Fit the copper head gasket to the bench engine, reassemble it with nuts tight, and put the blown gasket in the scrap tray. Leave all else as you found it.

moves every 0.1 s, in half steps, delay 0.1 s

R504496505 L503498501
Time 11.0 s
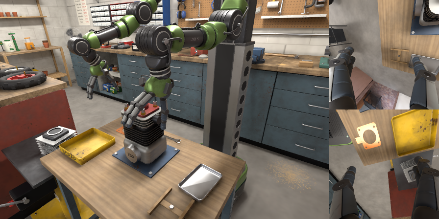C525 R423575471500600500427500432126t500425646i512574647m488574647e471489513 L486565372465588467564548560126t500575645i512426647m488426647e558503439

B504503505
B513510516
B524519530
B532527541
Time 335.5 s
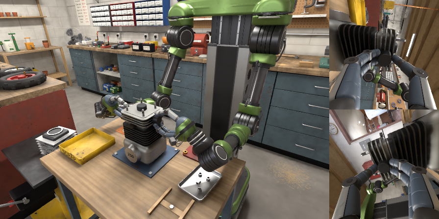C525 R458582432579500439515597520025t500477646i512519646m488520646e492607513 L493582406420500560500400500026t500525646i512484647m488481647e591609439

Ri500496500m500496500 Lt500490497i500506498m500509497
Ri500496500m500496500 Lt500483494i500511496m500514495
Rt500499500i500496500m500501500 Lt500482494i500513495m500515495
Rt500500501i500499500m500499500 Lt500483494
Rt500509498i500494498m500493498 Lt500482494i500513495m500515495
Rt500516494i500489495m500487495 Lt500480492i500515494m500517494
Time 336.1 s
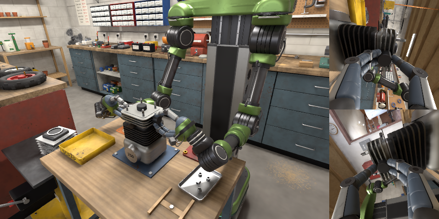C525 R458582432579500439515597520023t500476646i512515647m488517647e492607513 L493582406420500560500400500022t500523645i512485646m488482647e591609439

Rt500513495i500490496m500489496 Lt500478491i500517493m500519493
Rt500514494i500489495m500488495 Lt500477490m500519492
hold
Ri500489496
Rt500516494i500488495m500486495
hold
Rt500517494i500487495
Rt500519493i500485494m500484494
Rt500520492m500483493
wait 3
L504496500
R501496502
R501494502 L504494500
R501492502 L504492500
R501490502 L504490500
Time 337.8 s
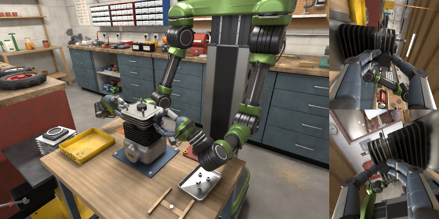C525 R458582432579500439515597521018t500480644i512514646m488516646e492607513 L493582406420500560499400500022t500522645i512485646m488482647e591609439

R501488502 L504488500
R502488504i500484493m500482492 L504486500t500479492i500519492m500521492
R502488504 L504486500
hold
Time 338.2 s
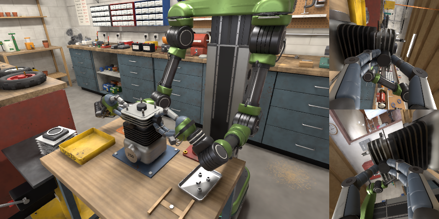C525 R458581432579501439515597521018t500480644i512514646m488516646e492607513 L492582406420501560499400500022t500522644i512484647m488481647e591609439

hold
hold
R501492502 L504490500
R502490504
L504488500
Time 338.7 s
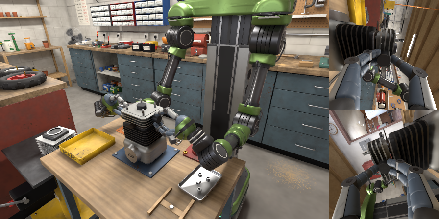C525 R458581432579501439515597521018t500480644i512514646m488516646e492607513 L492581406420501560499400500022t500522644i512484646m488481647e591609439

R502490504 L504488500
R502490504
R501490502 L504488500
hold
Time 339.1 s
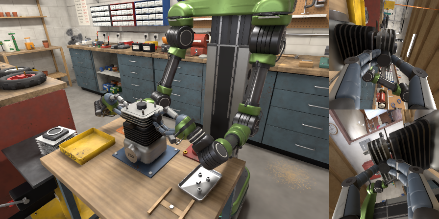C525 R458580432579501439515597521018t500480644i512514646m488516646e492607513 L492580406420501560499400500022t500522644i512484647m488481647e591609439

hold
hold
R502492504 L504490500
hold
R502490504 L504488500
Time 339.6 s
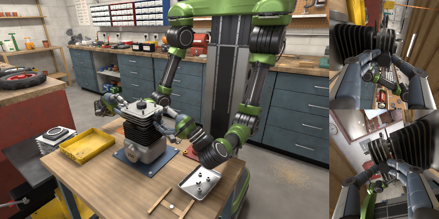C525 R458580432579501439515597521018t500480644i512514646m488516646e491607513 L492580406420501560499400500022t500522644i512484647m488481647e591609439

R502490504 L504488500
hold
hold
hold
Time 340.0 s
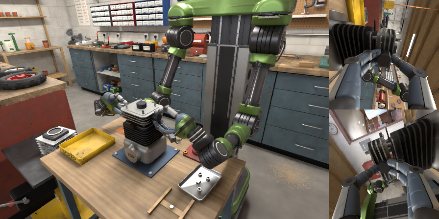C525 R458579432579501439515597521018t500480644i512514646m488516646e492607513 L492579406420501560499400500022t500522644i512484647m488481647e591609439

R501492502t500517493i500483493m500481492 L504490500
R501490502 L504488500
R502488504 L504486500
R502488504
L504488500
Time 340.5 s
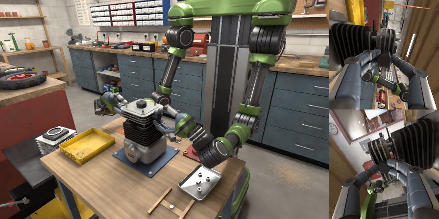C525 R458578432579501439515597521018t500480644i512514646m488516646e491607513 L492579406420501560499400500022t500522644i512484647m488481647e591609439

hold
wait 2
R502492504 L504490500
R502490504 L504488500
R502488504
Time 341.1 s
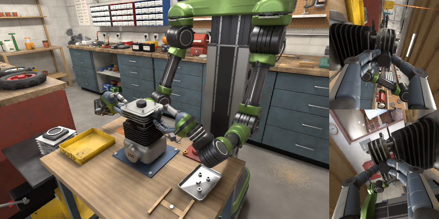C525 R458578432579501439515597521018t500480644i512514646m488516646e491607513 L493578406420501560499400500022t500522644i512484647m488481647e591609439

R501488502 L504486500
Lt500480493i500520491m500522491
hold
hold
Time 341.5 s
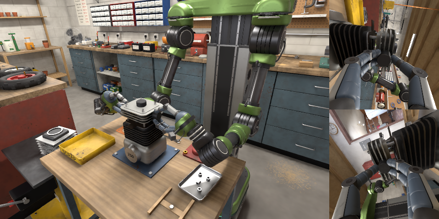C525 R458577432579501439515597521018t500480644i512514646m488516646e491607513 L492577406420501560499400500022t500522645i512484646m488481647e591609439

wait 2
R502500504 L504500500
R502506504 L504506500
R502512504 L504512500
R502514504 L504514500
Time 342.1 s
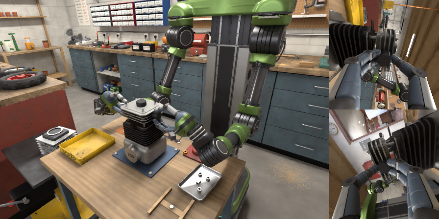C525 R458578432579501439515597521018t500480644i512514646m488516646e491607513 L493578406420501560499400500022t500522645i512484646m488481647e591609439

R502514504 L504514500
R502514504 L504514500
R502510504 L504510500
R502508504 L504508500
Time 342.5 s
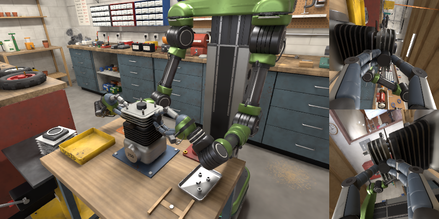C525 R458581432579501439515597521018t500480644i512514646m488516646e492607513 L493581406420500560499400500022t500522645i512484646m488481647e591609439

hold
hold
hold
R501500502t500509497i500491497m500490497 L503500501t500490497i500510496m500511496
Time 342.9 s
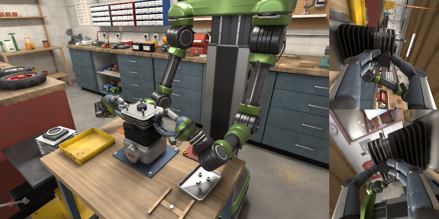C525 R459582432579500439515597520018t500480644i512514646m488516646e492607513 L493582406420500560500400500022t500522645i512485646m488481647e591609439

Rt500501500i500501500m500501500 Lt500499500i500500501m500500501
R501500502t500499500i500502500m500502500 Lt500501500i500498500m500498500
Rt500498500i500503500m500503500 L503500501t500502500i500497500m500497500
Rt500497500i500504500m500503500 Lt500503499i500497499m500497499
Rt500492500i500512500m500509500 Lt500508500i500488500m500492500
Rt500487500i500516500m500514500 Lt500513500i500485500m500488500
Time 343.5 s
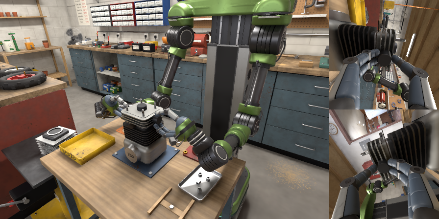C525 R458582432579500439515597520025t500476645i512517646m488519646e492607513 L493582406420500560500400500028t500525645i512481647m488478647e591609439

Rt500491500 Lt500508500i500488500
Rt500496500i500507500 Lt500502500
Lt500499500m500498500
hold
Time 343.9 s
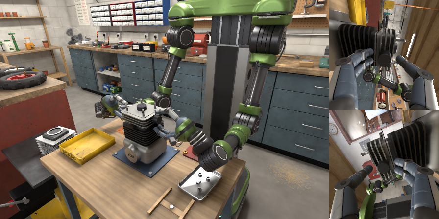C525 R458582432579500439515597520049t500466645i512532646m488532646e492607513 L493582406420500560500400500051t500535645i512468647m488467647e591609439

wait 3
R499498503 L504498500
R498498505 L507498497
R491498510 L512498493
R485498515 L519498488
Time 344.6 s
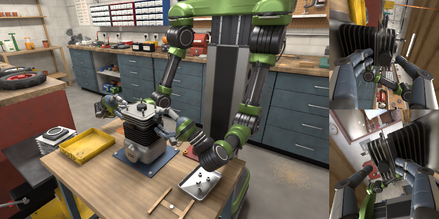C525 R458582433579500439515597520050t500466645i512532646m488533646e491607513 L493582405420500560500400500050t500534645i512467647m488467647e591609439

R476498521 L528498479
R467498529 L539498473
R462498533 L543498469
R460498534 L543498469
